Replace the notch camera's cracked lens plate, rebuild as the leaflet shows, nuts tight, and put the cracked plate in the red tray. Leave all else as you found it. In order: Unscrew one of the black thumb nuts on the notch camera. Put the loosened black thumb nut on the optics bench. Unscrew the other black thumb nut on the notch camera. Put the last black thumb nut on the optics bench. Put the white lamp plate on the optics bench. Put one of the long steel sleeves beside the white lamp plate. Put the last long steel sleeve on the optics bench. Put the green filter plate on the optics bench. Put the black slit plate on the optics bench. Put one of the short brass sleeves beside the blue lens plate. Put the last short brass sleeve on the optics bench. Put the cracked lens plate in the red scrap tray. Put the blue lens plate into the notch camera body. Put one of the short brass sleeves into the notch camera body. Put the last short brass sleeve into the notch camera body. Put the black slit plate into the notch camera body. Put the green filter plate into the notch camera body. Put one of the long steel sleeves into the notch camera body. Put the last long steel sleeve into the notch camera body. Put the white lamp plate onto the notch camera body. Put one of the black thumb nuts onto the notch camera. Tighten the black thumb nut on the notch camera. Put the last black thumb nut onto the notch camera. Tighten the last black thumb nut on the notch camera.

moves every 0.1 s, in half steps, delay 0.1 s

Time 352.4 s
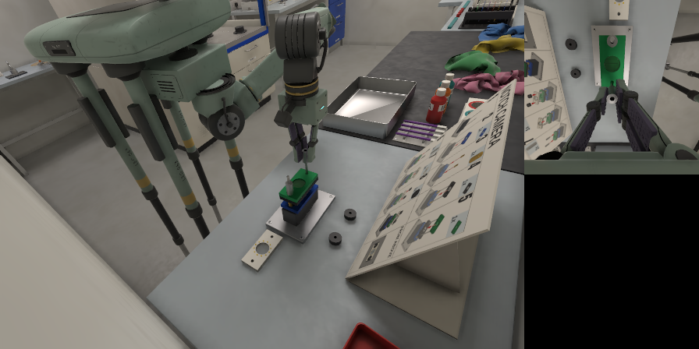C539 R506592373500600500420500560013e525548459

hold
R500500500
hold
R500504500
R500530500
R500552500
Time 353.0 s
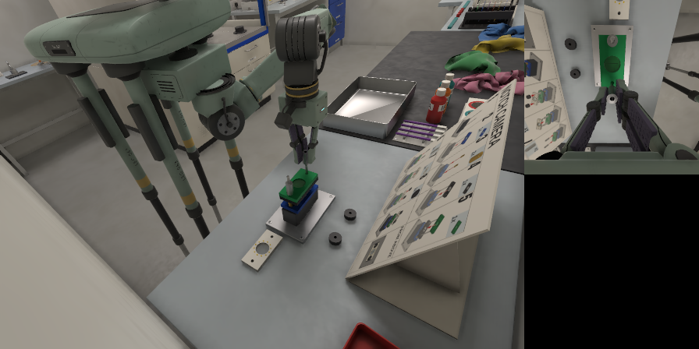C539 R506593373500600500420500560013e525548459

R500544500
R500522500
R500508500
hold
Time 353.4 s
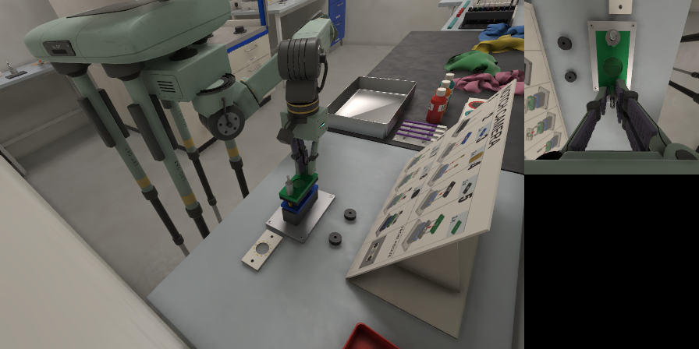C539 R506601373500600500420500560013e526552460

hold
R500502500500500500514
hold
hold
hold
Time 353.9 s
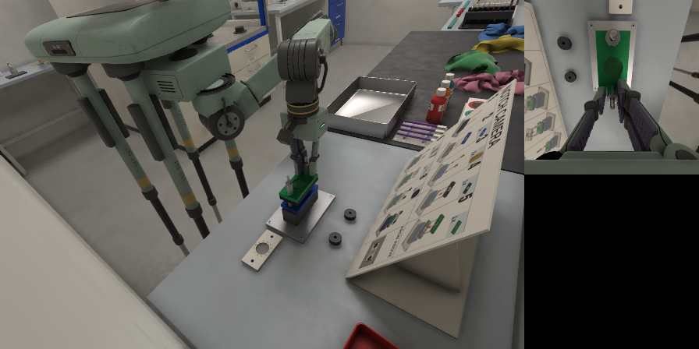C539 R506601373500600500420500560026e526552460

hold
hold
R500484500
R500458500
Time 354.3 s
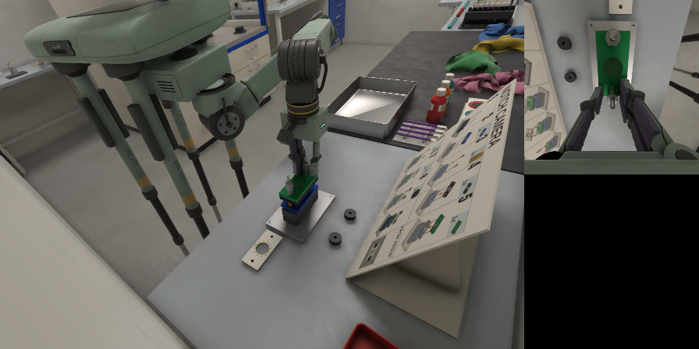C539 R506601373500600500420500560028e526552460

R491436490500500500533
R471430471
R452444448500500500500e513474425
R434474430e531496394
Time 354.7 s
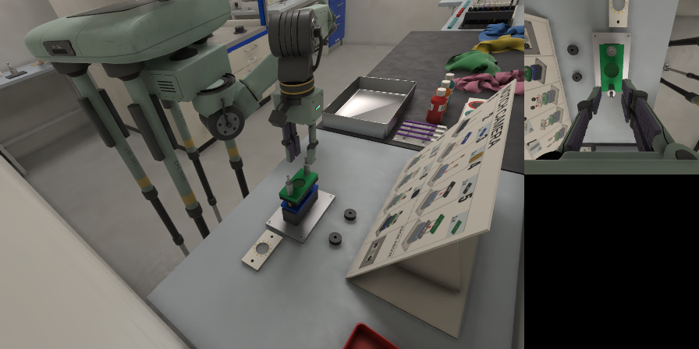C539 R502587369500600500420500560037e525546456

R428512423e532508384
R428542423e527516386
R436564430e522530392
R441580437e518534404
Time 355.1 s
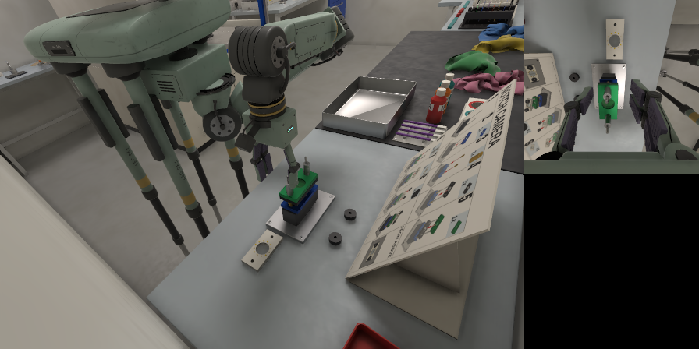C539 R488591353500600500420500560061e531546433

R447590444e518552408
R450594449e514554413
R460584460
R474566474
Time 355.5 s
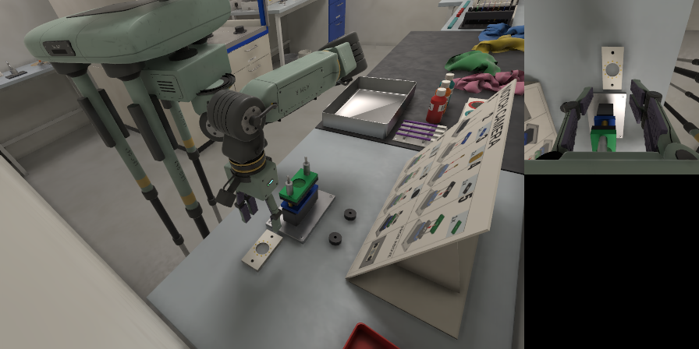C539 R477610341500600501420500560061e534555412

R488544487497502501500
R498524495
R500510500
hold
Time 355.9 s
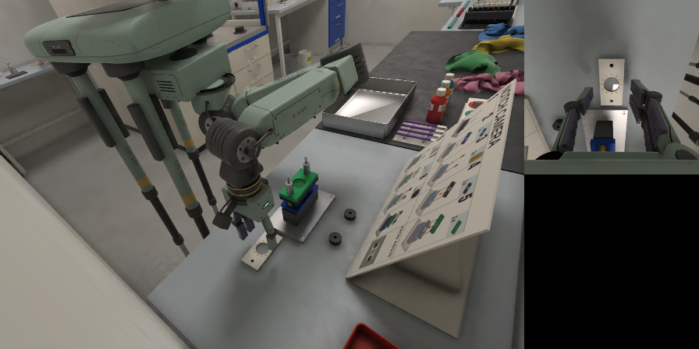C539 R474618339500600500421500561061e534559406

R500500500
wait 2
R500518500
R502538501
R501546503
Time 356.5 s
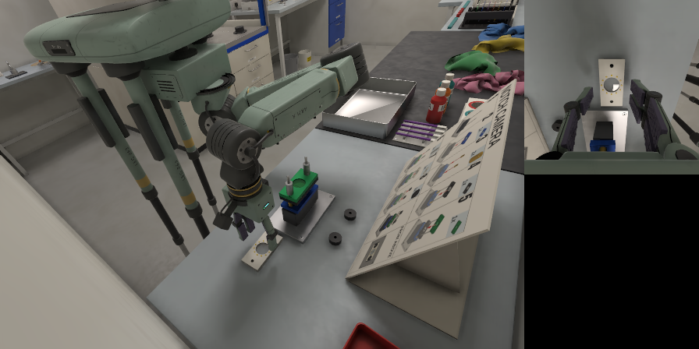C539 R474619339500600500421500561061e535560406

R501542503
R499528502
hold
R500500500
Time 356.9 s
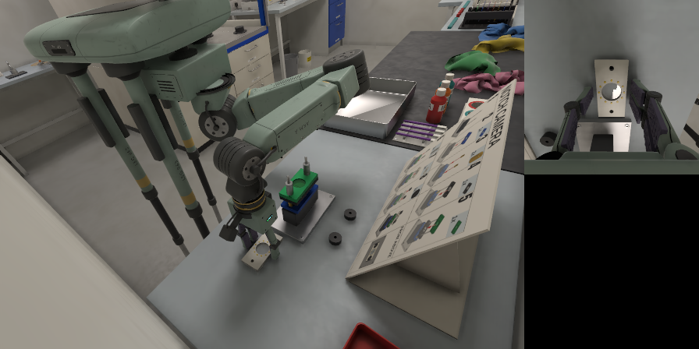C539 R474628339500600500421500561061e536563406

R500498500500498500478
hold
hold
hold
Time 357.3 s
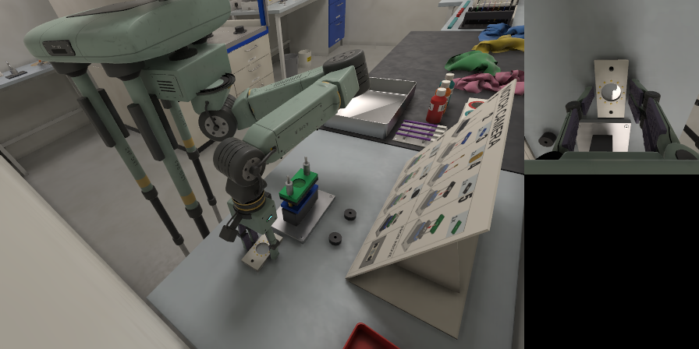C539 R474628339500600500420500560054e535563406

hold
hold
hold
hold
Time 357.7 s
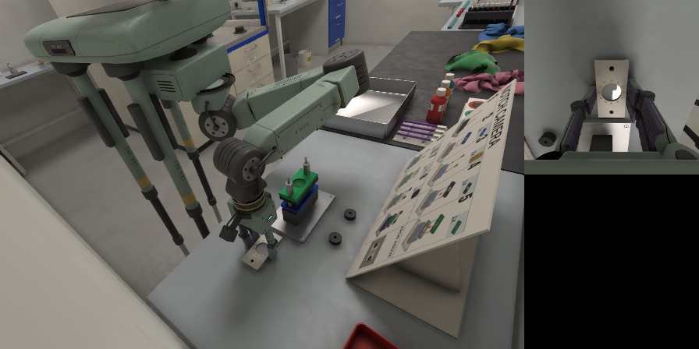C539 R474628339500600500420500560047e535563406

hold
hold
R500490500
R502472501
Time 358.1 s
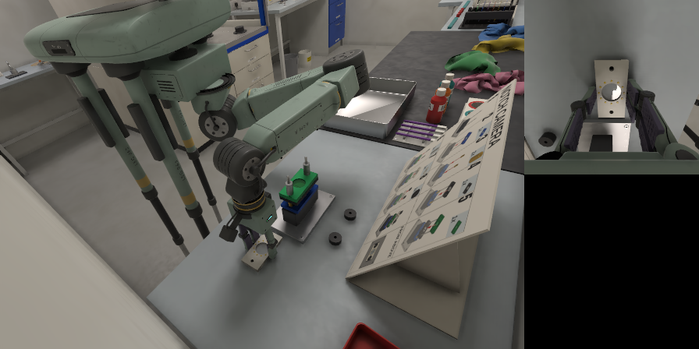C539 R474628339500600500420500560047e535563406

R508438506
R513408512
R517392518
R520390521
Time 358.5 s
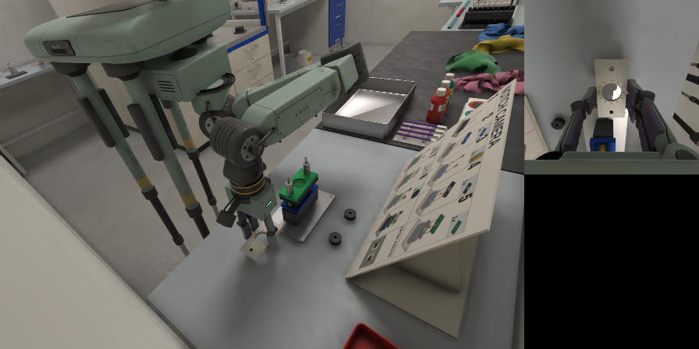C539 R476615340500600499420500560047e535558410

R525386523
R527392528
R543408543
R557430560
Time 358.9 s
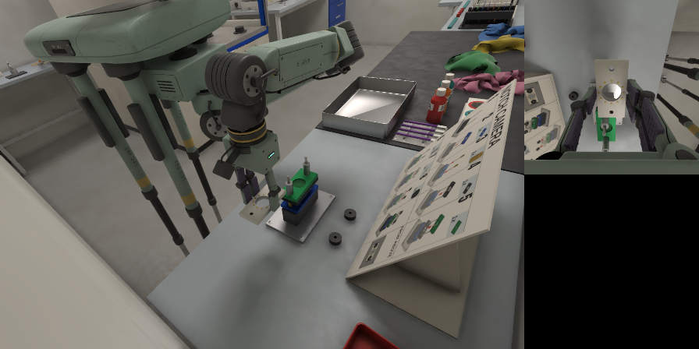C539 R482589346499600499420500560047e532549421

R567466568
R572496573e505526593
R561520562503500499500e498518590
R546528547e496518568
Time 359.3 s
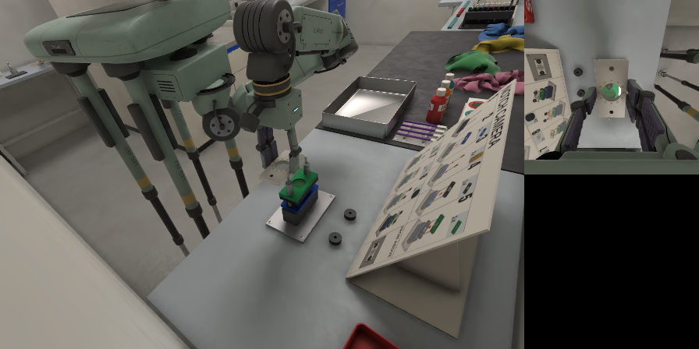C539 R496583361499600499420500560047e533554440

R524526525e500516537
R510518508
hold
hold
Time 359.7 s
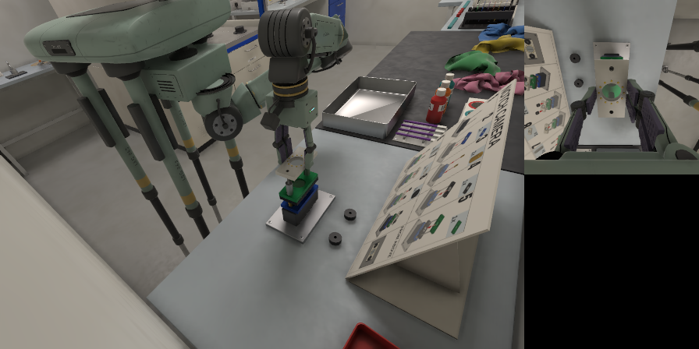C539 R500588366500600500420500560047e533556445

hold
R500502500
R500506500
R500510500
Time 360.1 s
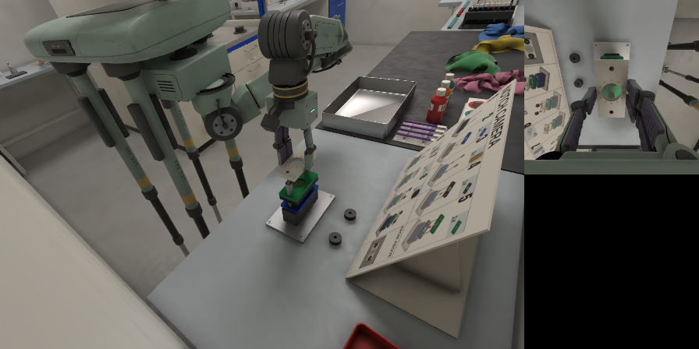C539 R500588366500600500420500560047e533556445

R500512500
R500512500
R500512500
R500512500
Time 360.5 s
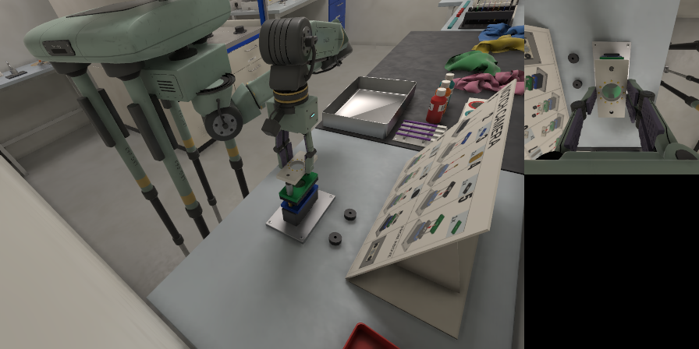C539 R500591366500600500420500560047e534557445

R500510500
R500508500
hold
hold
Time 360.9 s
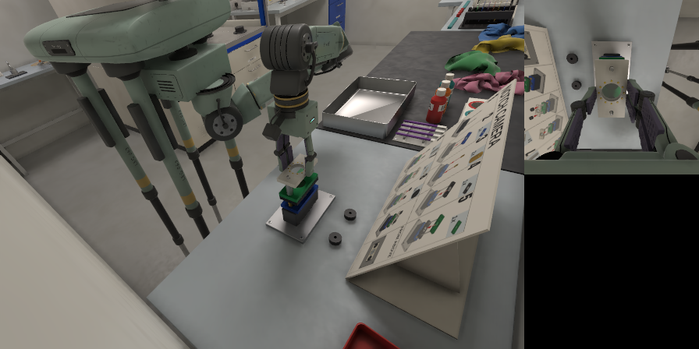C539 R500593366500600500420500560047e534558445

hold
R500498500
hold
R500502500
R500506500
R500506500
hold
